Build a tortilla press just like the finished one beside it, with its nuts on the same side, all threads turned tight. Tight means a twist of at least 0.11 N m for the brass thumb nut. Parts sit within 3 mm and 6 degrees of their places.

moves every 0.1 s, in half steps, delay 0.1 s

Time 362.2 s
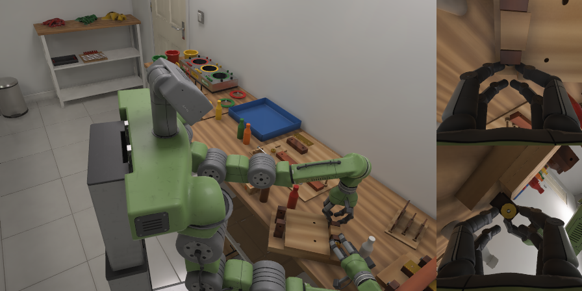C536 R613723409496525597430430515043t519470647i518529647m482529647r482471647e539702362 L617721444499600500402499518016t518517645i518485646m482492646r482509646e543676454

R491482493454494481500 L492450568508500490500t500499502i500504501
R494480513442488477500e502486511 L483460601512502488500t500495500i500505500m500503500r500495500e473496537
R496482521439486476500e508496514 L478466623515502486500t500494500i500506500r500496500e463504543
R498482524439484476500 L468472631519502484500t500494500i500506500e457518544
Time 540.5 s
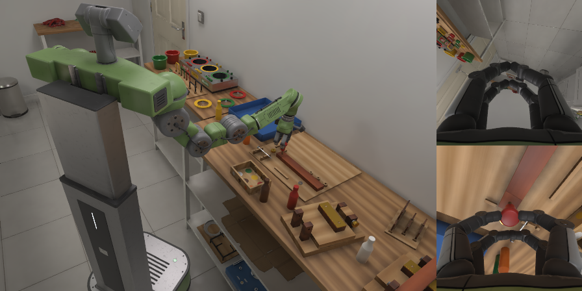C536 R584722554497600504451502413021t519483630i518520629m482505629r482495629e520676514 L327677628497571570415535461000t518508646i518495646m482493646r482506646e358693545

Lm500503498
Lr500497498
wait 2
R499502498498500497500 Lr500497499
R499504498496500493500
R499508498
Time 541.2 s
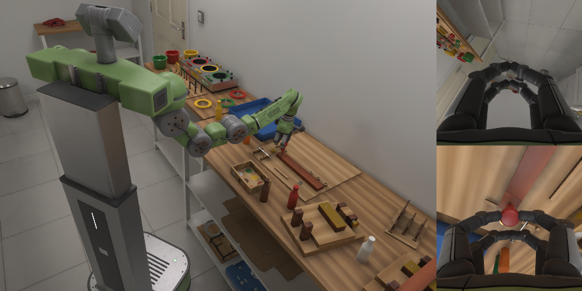C536 R584722554499600503451502413021t519483630i518520629m482505629r482495629e519677514 L327677628497571570415535461000t518508646i518495646m482493645r482507645e358693545

R499512498
R499516498
R499518498
R499518498i501461470
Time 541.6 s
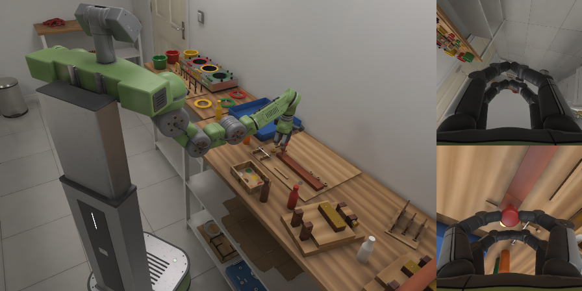C536 R584723554501600502451502413021t519483629i518520629m482505629r482495629e519678515 L327677628497571570415535461000t518508646i518495646m482493645r482507645e358693545

Ri501461471
R498516497
hold
Li500503498
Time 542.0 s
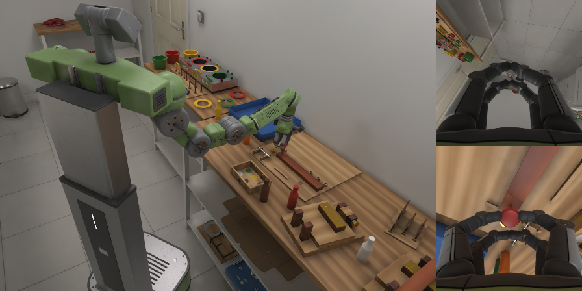C536 R584723554501600502451502413021t519483629i518520629m482505629r482495629e519678515 L327677628497571570415535461000t518508646i518495646m482493645r482507645e358693545

hold
Lm500504499
Rt499525481i501461471
R498514497i501461471
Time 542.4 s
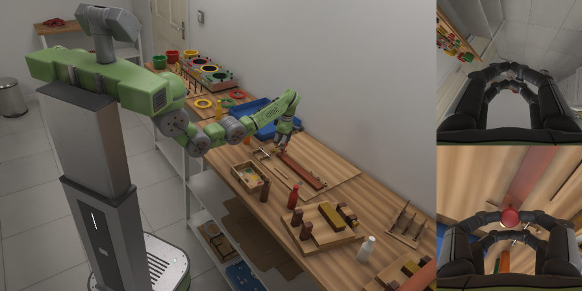C536 R584723554501600502451502413021t519483629i518520629m482505629r482495629e519678515 L327677628497571570415535461000t518508646i518495646m482494646r482507646e358693545

R498506497501500502500i501461471 Lt500500501i500498501m500498501r500502501
R496500498t499520486i501468480m500472475r500528475
R496498498t499508496i501486495m500488493r500512493 Lt500499500i500499501r500501501
Rt500500499i500499500m500499500r500501500 Lt500494496i500511495m500509495r500491495
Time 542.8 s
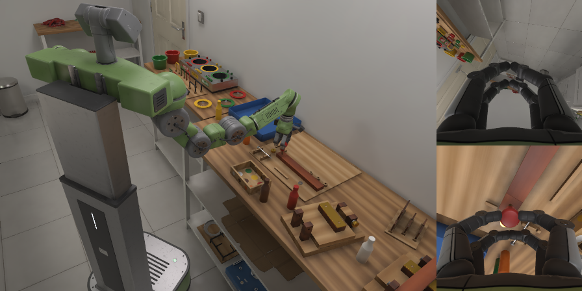C536 R584723554501600502451502413021t519483629i518520630m482505629r482495629e519678514 L327677628497571570415535461000t518508647i518493647m482492646r482508646e358693545

Rt500499499i500499500m500501500r500499500 Lt500476484i500535475m500533476r500467476
Rt500499499i500500499m500501500r500499500 Lt500464470i500548451m500547453r500453453
Rt500499499i500501500m500501499r500498499 Lt500469476i500543460m500542462r500459462
Rt500496499i500504500m500506499r500494499 Lt500476482i500536470m500535472r500466472
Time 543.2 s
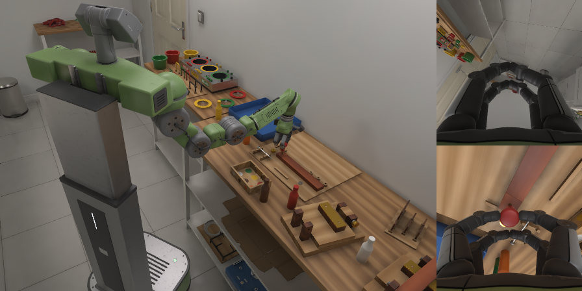C536 R584723554501600502451502413026t519480629i518522630m482507631r482493630e519678514 L327677628497571570415535461000t518505644i518496645m482496643r482504643e358693545

Rt500491500i500512501m500517500r500483500 Lt500482488i500529479m500527481r500473481
Rt500489502i500515504m500518501r500482501 Lt500489493i500521486m500519488r500481488
Rt499496502i500508502 Lt500495496i500511493m500510494r500490494
Rt499501501i500501499 Lt500502500i500501499m500500499r500500499
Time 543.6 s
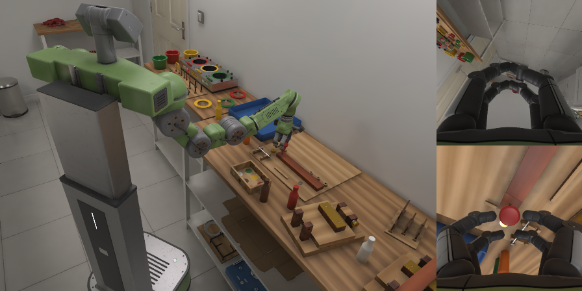C536 R584723554501600502451502413047t519470630i518534632m482522631r482478630e519678514 L327677628497571570415535461000t518506644i518496644m482495643r482505643e358693545

R499498498i500496498 Lt500504501i500496501m500496501r500504501
Rt500502500i500495499 Lr500504501
Ri500495500
Ri500495500 Lt500484491i500523486m500522487r500478487
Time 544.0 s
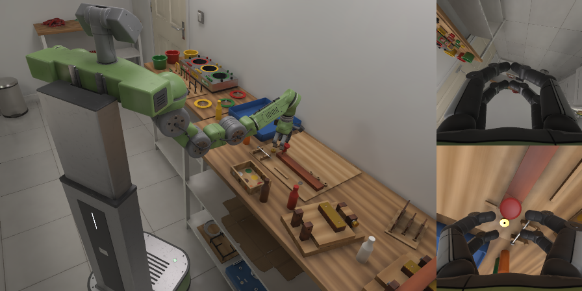C536 R584723554501600502451502413042t518473631i518530631m482526631r482474631e519678514 L327677628497571570415535461001t518510644i518493645m482492644r482509644e358693545

Lt500468478i500542464m500542465r500458465
Lt501463469i500546449m500546451r500454451
Lt501469475i500541459m500541461r500459461
Lt500475481i500535469m500535470r500465471
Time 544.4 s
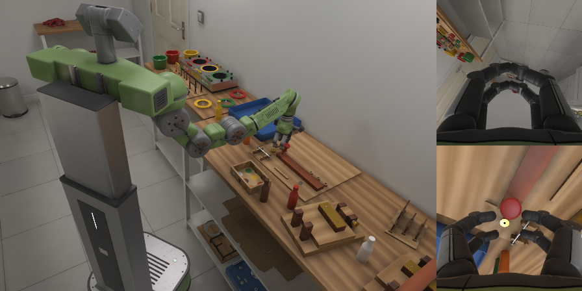C536 R584723554501600502451502413037t518473631i518526631m482526631r482474631e519678514 L327677628497571570415535461000t518506641i518497642m482496641r482505641e358693545

Lt500481486i500529477m500528478r500472479
Lt500487491i500522485m500521486r500479486
Lt500493495i500513492m500513492r500487492
Lt500499499i500504498m500504498r500496498
Lt500505502i500495503m500495503r500505503
Lt500505502i500494503m500495503r500505503
Li500495503
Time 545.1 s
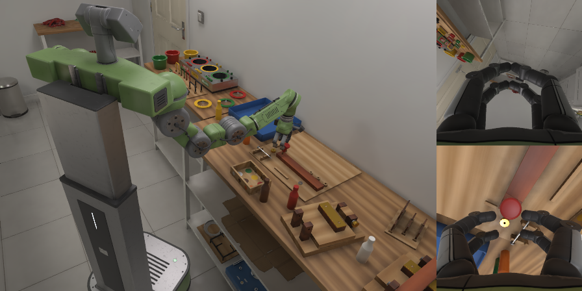C536 R584723554501600502451502413037t518473631i518526631m482526631r482474631e519678514 L327677628497571570415535461001t518511643i518494644m482492644r482509644e358693545

Lt500483491i500523485m500524485r500476485
Lt500466477i500543461m500543462r500457462
Lt500463470i500545450m500545451r500454451
Lt500470477i500540461m500540462r500460462
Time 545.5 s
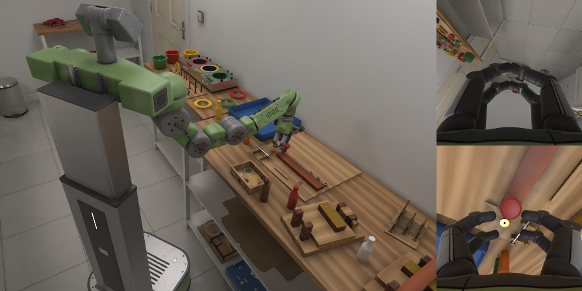C536 R584723554501600502451502413037t518473631i518526631m482526631r482474631e519678514 L327677628497571570415535461000t518505641i518497642m482496640r482505640e358693545

Lt500476482i500534470m500534472r500466472
Lt500483488i500528478m500527480r500473480
Lt500488492i500521486m500520487r500480487
Lt500494497i500513493m500512494r500488494
Lt500499500i500504499m500504499r500496499
Lt500505503i500495503m500495503r500505503
Lt500505502i500494503m500495503r500505503
Lt500504502
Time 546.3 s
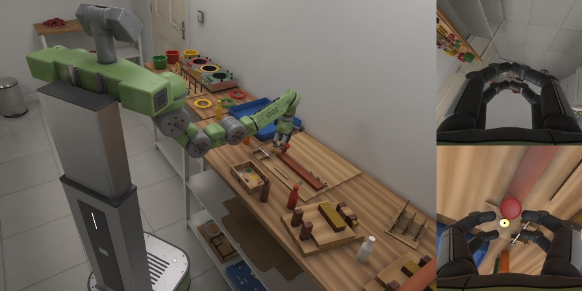C536 R584723554501600502451502413037t518473631i518526631m482526631r482474631e519678514 L327677628497571570415535461003t518511643i518492645m482491644r482509644e358693545

Lt500483491i500523485m500524486r500477486
Lt500467477i500544461m500543462r500457463
Lt500464470i500545451m500546451r500454452
Lt500471477i500539462m500539462r500460463
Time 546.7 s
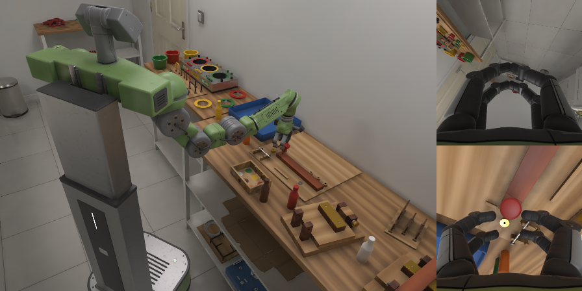C536 R584723554501600502451502413037t518473631i518526631m482526631r482474631e519678514 L327677628497571570415535461000t518505640i518497641m482496641r482505640e358693545

Lt500477483i500534471m500533472r500467473
Lt500483489i500528480m500527480r500473481
Lt500489493i500520487m500519487r500481488
Lt500495497i500512494m500512494r500488494
Lt501500500i500503499m500504499r500497499
Lt500506503i500494504m500495504r500506504
Lm500495503
Lt500503502
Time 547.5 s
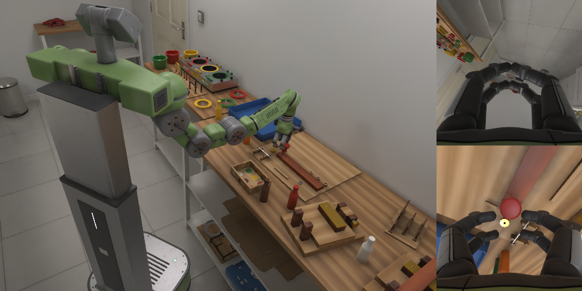C536 R584723554501600502451502413037t518473631i518526631m482526631r482474631e519678514 L327677628497571570415535461003t518512643i518493645m482492644r482509644e358693545

Lt500482491i500524485m500524485r500476485
Lt500466477i500544461m500544462r500456462
Lt500464470i500545450m500546451r500454451
Lt500471477i500539461m500539463r500460463
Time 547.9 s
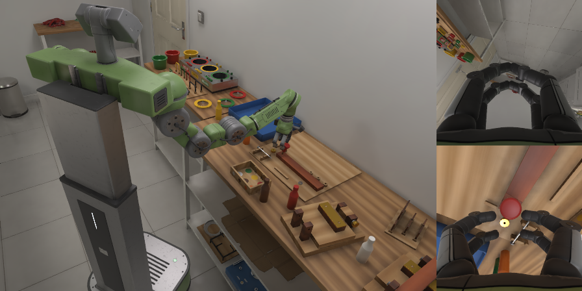C536 R584723554501600502451502413037t518473631i518526631m482526631r482474631e519678514 L327677628497571570415535461000t518506641i518497642m482496641r482505641e358693545

R499486498 Lt500477483i500534470m500533472r500466472
R499470498i500499500m500499500r500501500 Lt500483488i500528478m500527480r500473480
R506470494504500507500t500504500i500495500m500495500r500505500 Lt500489493i500521486m500519487r500480487
R513484487510500517500 Lt500495497i500513493m500512493r500488493
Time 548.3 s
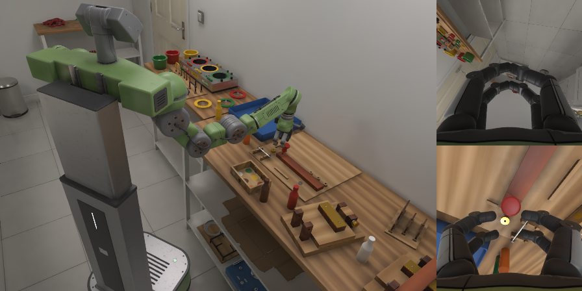C536 R585719553499600503451502413035t518474631i518525631m482525631r482475631e520675514 L327677628497571570415535461000t518506640i518497642m482496641r482505641e358693545

R522494482515500521500t500504500i500495500m500495500r500505500 Lt500500501i500504499m500503499r500497499
R524498478516500523500t500503500i500495500m500495500r500505500 Lt500506504i500494504m500494504r500506504
R523498479516500523500t500503500i500495500m500495500r500505500
R519498484514500520500t500503500i500495500m500495500r500505500 Lt500502500i500498501m500499501r500501501
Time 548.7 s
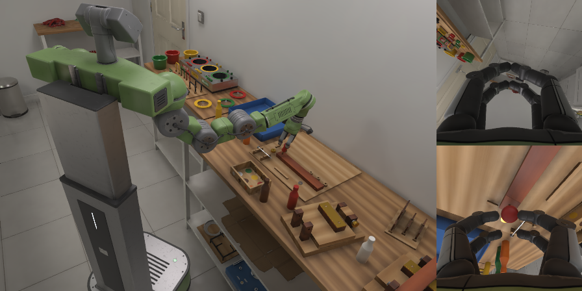C536 R590718550480597515451503413023t518479631i518518631m482518631r482482631e530666510 L327677628497571570415535461004t518512644i518492645m482490644r482510644e358693545

R510498489509500511500t500504500i500495500m500495500r500505500 Lt500481489i500526482m500527483r500473483
R501498495505500504500t500504500i500495500m500495500r500505500 Lt501465475i500545458m500545460r500455460
Rt500504500i500495500m500495500r500505500 Lt501465471i500544451m500545452r500455452
Rt500504500i500495500m500495500r500505500 Lt500472478i500539462m500539463r500461463
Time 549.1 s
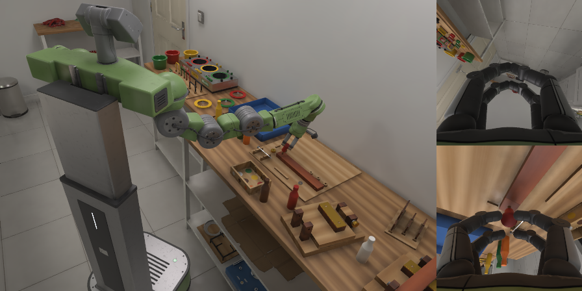C536 R591718549476595518450504413014t518483631i518513631m482513631r482487631e534663509 L327677628497571570415535461000t519505641i518497642m482496641r482505641e358693545

Rt500504500i500495500m500495500r500505500 Lt500478484i500533472m500533473r500467473
Rt500504500i500495500m500495500r500505500 Lt500484489i500527480m500526481r500474481
Rt500505500i500495500m500495500r500505500 Lt500490494i500520487m500519488r500481488
Rt500505500i500495500m500495500r500505500 Lt500496497i500512493m500511494r500489494
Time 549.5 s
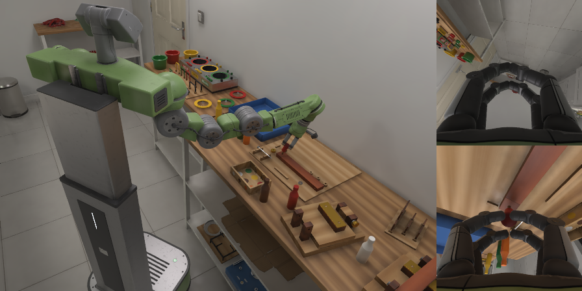C536 R591718549476595518450504413003t518488631i518508631m482507631r482492631e534663509 L327677628497571570415535461000t519506640i518497642m482495641r482505641e358693545

R497502499t500505500 Lt500501501i500503500m500502500r500498500
R496508500t500505499 Lt500506503i500494504m500494503r500506503
R492510502499500498500t500501499i500498499m500496498r500503498 Lm500495503r500505503
R492508502497500495500t500502498i500495497m500494496r500506497 Lt500501501i500499501m500499501r500501501
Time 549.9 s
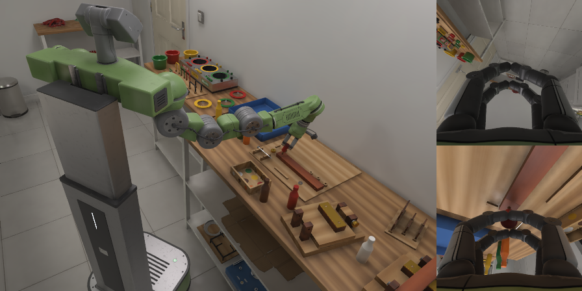C536 R590720549477596518450504413000t518492631i518506632m482506632r482493632e533664509 L327677628497571570415535461003t519512643i518493645m482491644r482509644e358693545

R490506503495500491500 Lt500481490i500526482m500526483r500474483
R489504504490500487500 Lt500465476i500545458m500544460r500455460
R489504504487500487500m500496498r500505498 Lt500465471i500544451m500545453r500455453
R490504506486500485500r500504498 Lt500472478i500539462m500539464r500461464
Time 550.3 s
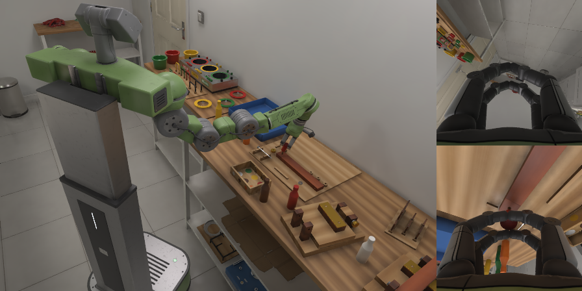C536 R589720550485598512451503413000t518492631i518504631m482506631r482494631e529669511 L327677627497571570415535461000t519505641i518497642m482496640r482504640e358693545

R490506506486500485500 Lt500478484i500533471m500533474r500467474
R489506504486500485500m500496498 Lt500484489i500527479m500526481r500474481
R490506503489500486500i500497498r500503499 Lt500490493i500520486m500519488r500482488
R492508502490500487500m500497499 Lt500496497i500512493m500511494r500489494
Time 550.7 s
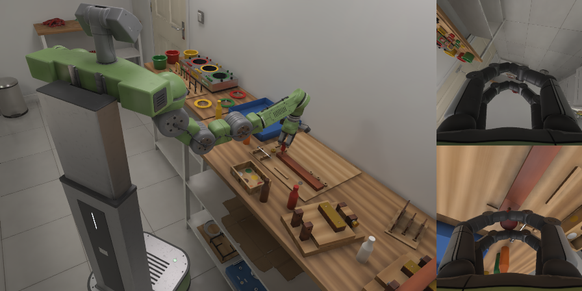C536 R587720551496600504451501413000t518492631i518505631m482506630r482494630e523673513 L327677628497571570415535461000t519506640i518496642m482495641r482505641e358693545

R494512501493500492500m500497499r500503499 Lt500501501i500503500m500502500r500498500
R496516498 Lt500506504i500494504m500494504r500506504
R498516497t500501499 Lt500505503
R500516496498500501500t500508494i500487491m500487492r500513492 Lt500502501i500499501m500499501r500501501
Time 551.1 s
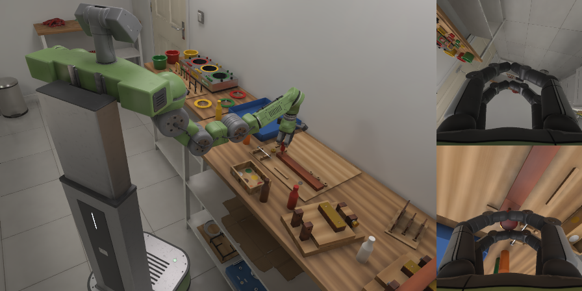C536 R587720552500600501451501413000t518492630i518505630m482506629r482494629e522675514 L327677628497571570415535461003t519511643i518493645m482491644r482510644e358693545

Rt500518486i500474477m500474479r500526479 Lt500481489i500527482m500527483r500473483
Rt500525477i500466462m500465464r500535464 Lt500465476i500545458m500545460r500455460
Rt500524478i500467463 Lt500465471i500544451m500545452r500455452
Ri500467464m500466465r500534466 Lt500472478i500539462m500539463r500461464
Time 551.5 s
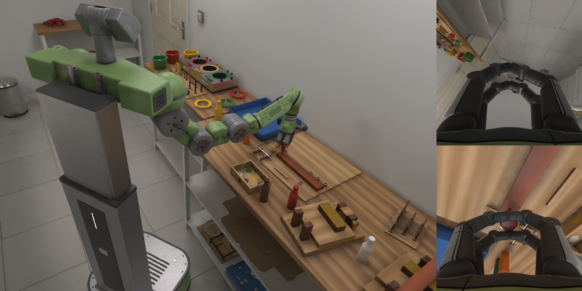C536 R587721552500600501451501413000t519495629i518504629m482505628r482495628e522675514 L327677628497571570415535461000t519505641i518497642m482496641r482505641e358693545

Rt499523479m500465466 Lt500478484i500533471m500533473r500467473
Rr500535466 Lt500484489i500527479m500526481r500474481
Rt499521482i500468470m500467471r500533471 Lt500490494i500520487m500519488r500481488
Rt498510494i500483489m500482490r500518490 Lt500496498i500512494m500511494r500489495
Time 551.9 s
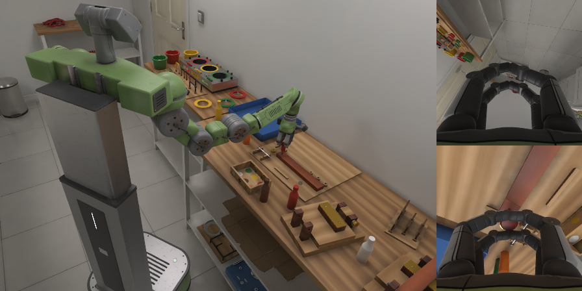C536 R587721552500600501451501413000t520496629i518504629m482505629r482495629e522675514 L327677628497571570415535461000t519506640i518496642m482495641r482505641e358693545

Rt498508496i500486492m500485492r500515492 Lt500501501i500503500m500502500r500498500
Rt498518486i500473477m500472477r500528478 Lt500506503i500494503m500494503r500506503
Rt499526476i500466462m500465462r500535463 Li500495503m500495503r500505503
Lt499500500i500501499m500502499r500498499
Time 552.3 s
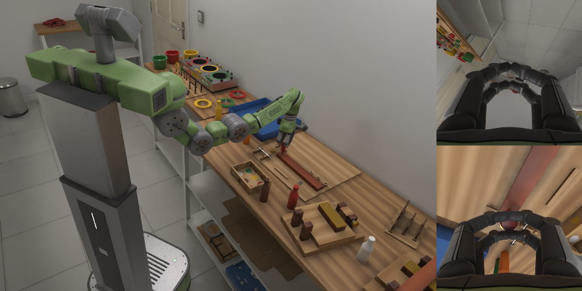C536 R587721552500600501451501413000t518495630i518504630m482505630r482495629e522675514 L327677628497571570415535461002t519511643i518493645m482491644r482509644e358693545

Rt501525477i500466463m500464463 Lt500480488i500528480m500528481r500472481
Lt500465475i500545457m500545458r500455459
Lt500466472i500543453m500544454r500456455
Ri500465462 Lt500472479i500538464m500538465r500462466
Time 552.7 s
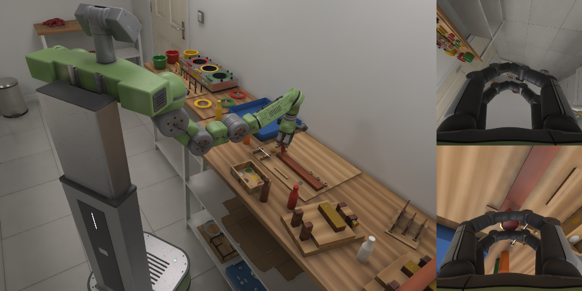C536 R587721552500600501451501413000t519496630i518505630m482505630r482495629e522675514 L327677628497571570415535461000t519505640i518497642m482496640r482504640e358693545

Lt500479485i500533473m500532474r500468475
Lt500485490i500526481m500525482r500475482
Lt500491494i500519488m500518489r500482489
Lt500496498i500511495m500510495r500490495
Rt500523476i500466462m500465463 Lt500501501i500502500m500502500r500499500
Rt500521479i500468466m500468467r500532468 Lt500506503i500494504m500495504r500506504
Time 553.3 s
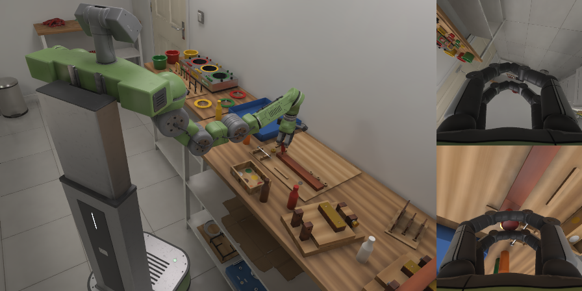C536 R587721552500600501451501413000t519496630i518505630m482505630r482495629e522675514 L327677628497571570415535461000t519507641i518497642m482495641r482505641e358693545

R500514496t499517482i500472472m500471473r500528473 Lm500495503
R500520496t499514486i500477478m500476479r500524479 Lt500499500i500501500m500502499r500498500
R500526496t499510490i500482484m500481485r500519485 Lt500479489i500528480m500528481r500471481
R500530496t501507494i500488490m500486490r500513490 Lt500465475i500545456m500545458r500455458
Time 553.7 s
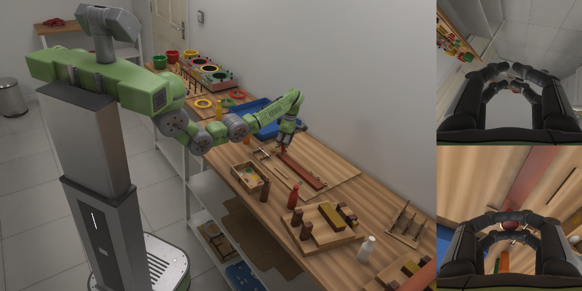C536 R587721552500600501451501413000t518494629i518504629m482505629r482495629e522676514 L326677628497571570415535461000t519510642i518494644m482493643r482508643e358693545

R501534495t500502497i500494495m500492495r500507495 Lt500466472i500543452m500544454r500456454
R501538495t500498500i500500499m500498500r500501500 Lt500472478i500538463m500538465r500462464
R503540493t500497500i500503500m500501502r500499502 Lt500479485i500533473m500532475r500468474
Rt500501499i500498498m500496501r500503501 Lt499485490i500526481m500525483r500475482
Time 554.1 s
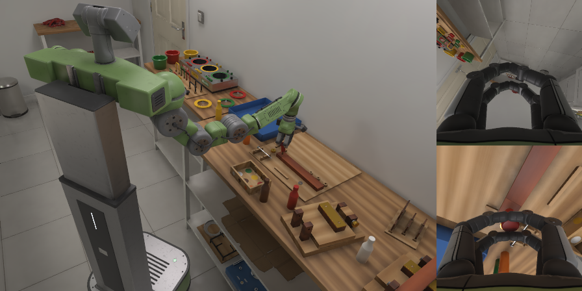C536 R586722552501600501451501413000t518492629i518505628m482506626r482495625e522676514 L326677627497571570415535461000t519505640i518496642m482496640r482505641e358693545

Rt500513491i500482487m500481490r500518491 Lt499491494i500519488m500517489r500482489
Rt500523482i500471472m500470477r500529478 Lt500496498i500511494m500510495r500490495
Rt500524479i500468467m500466471r500533472 Lt500502501i500502500m500501501r500498500
Rt501523481m500466472 Lt500506504i500494504m500494504r500505504
